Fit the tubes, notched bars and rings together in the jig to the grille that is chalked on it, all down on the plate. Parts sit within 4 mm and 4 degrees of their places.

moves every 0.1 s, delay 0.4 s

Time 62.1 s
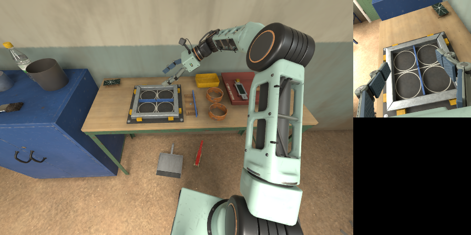C552 R489611405422562498498501600100e553538325

R500502502500502501500
R501505504500504501500
R501507505499507500500e506499498
R501510507498510500500e509498497
R502512508498512500500e511497496
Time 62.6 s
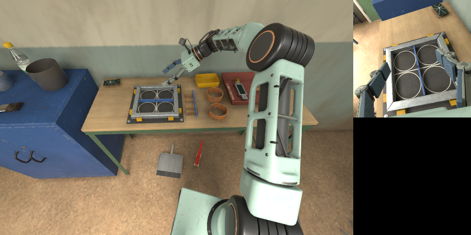C552 R489611405421562498498501600100e553538325

R504515509497515500500e513497495
R505517509497517500500e514496493
R506518508497519500500e515496492
R508518506496521499500e517495491
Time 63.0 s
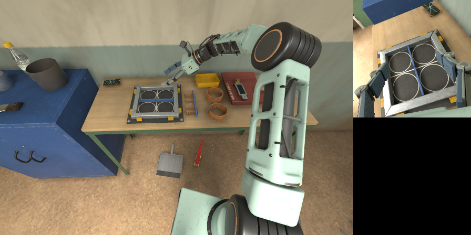C552 R489615407421561507511503599100e556538324

R511518504496522499500e518495490
R514517501496523499500e518494489
R516516498496523499500e518494488
R517514494497523498500e518494487
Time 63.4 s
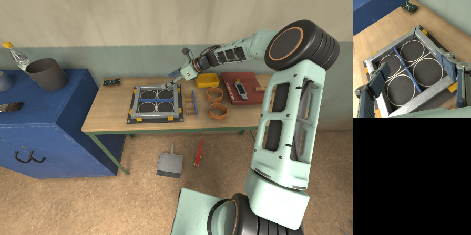C552 R491622411425562524537508593100e562536321

R520513490498523498500e518494486
R522509487499522498500
R524507484499521497500e516494485
R526504481500521497500e513493485
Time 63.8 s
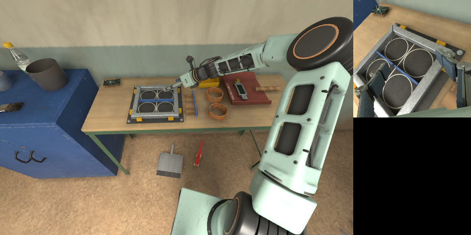C552 R497630411439565545567512574100e570534316

R526500479501520497500e512493485
R527497478502519497500
R527496478503517497500
R525494478503515497500e509495487
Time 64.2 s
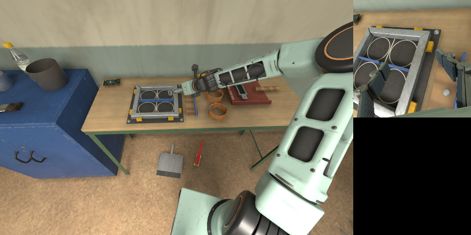C552 R507634404459567561587510547100e578532310

R523493479503513497500e508496488
R521493481503511497500e507496490
R518493484503509497500e505497492
R514493487503507498500e504498493
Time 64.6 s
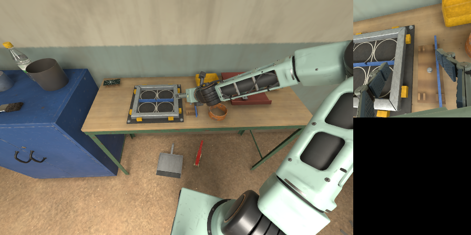C552 R518632394480566573597505522100e584529303

R510495490503505498500e502498495
R507497494502503499500e501499498
Re501499499
R501500500
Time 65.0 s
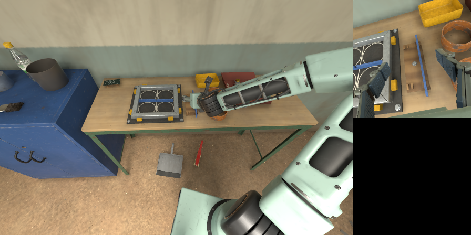C552 R527629385495563578600501506100e587528298

hold
hold
R499506504500500500460
R499512508500500500460
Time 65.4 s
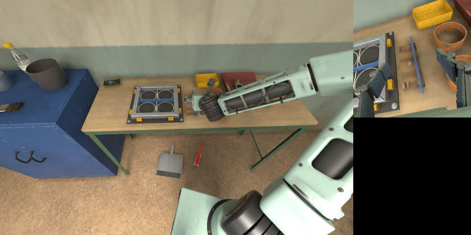C552 R529628383498561579600500502100e588527297

R500515510500500499460
R500516509499500499460
R499515509500500500460e504517514
R499515510500500500461e505519513
R500516509e503516512
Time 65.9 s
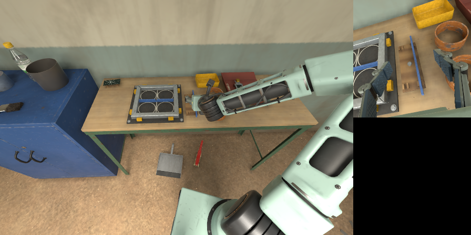C552 R529630385498561579600500502086e589530299

R499516508
R500517506
R500518505
R500517503
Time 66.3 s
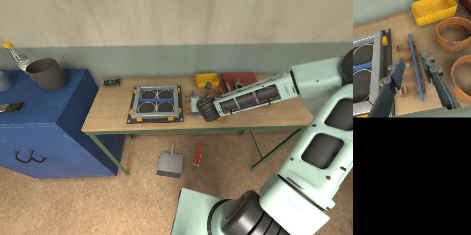C552 R529636389499561579600499502037e590537306

R500514501
R500508500
hold
hold
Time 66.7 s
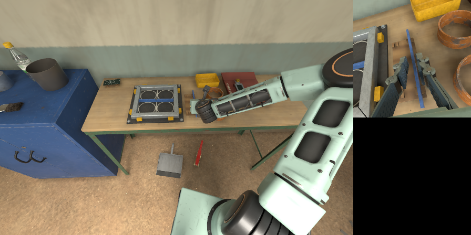C552 R529644392499561579600499502020e590544311

R501500500500500500480
hold
R500500500
hold
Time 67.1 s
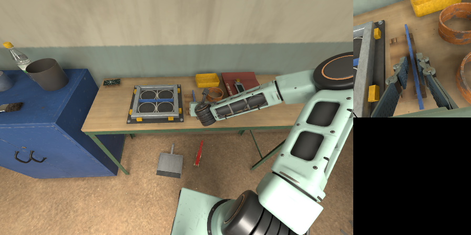C552 R529648393499561579600499502020e591548313

hold
hold
hold
hold
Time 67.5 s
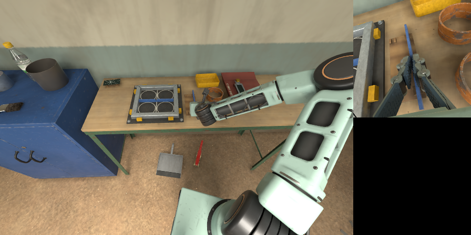C552 R529648393499561579600499502006e591548313

R500489498
R500478496e499481488
R498466492e497471481
R492462489
R475471494
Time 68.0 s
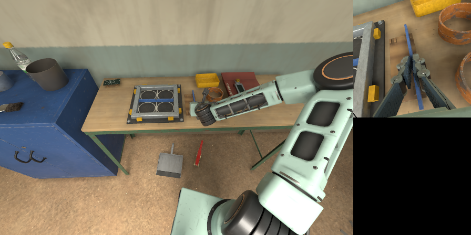C552 R529648393499561579600499502005e591548313

R456487502
R447497508e465508531
R445500508e464514532
R447500508500500501500e463514528
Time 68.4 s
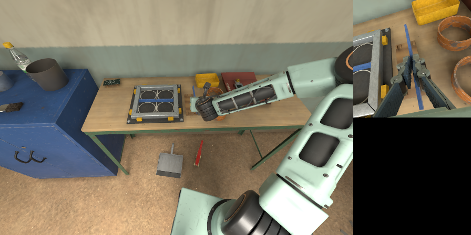C552 R527636389499562579600499502005e588536306

R447500508e461512524
R447500508e460514522
R447502508e460516520
R454507507e463518518
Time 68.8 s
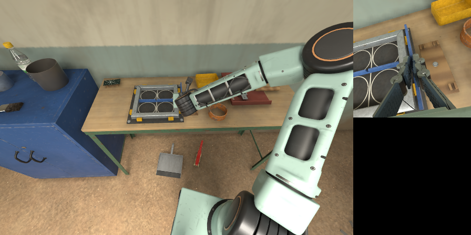C552 R506632392499561579600499502005e573537317

R463512506e469520515
R478516504
R491516501
R499509500
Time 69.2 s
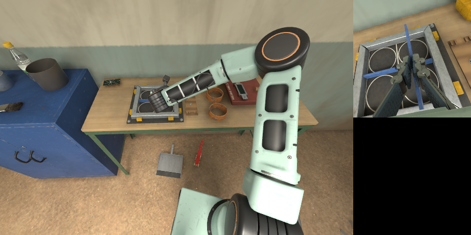C552 R483633396499562579600499501005e555543327

R500503500
hold
hold
hold
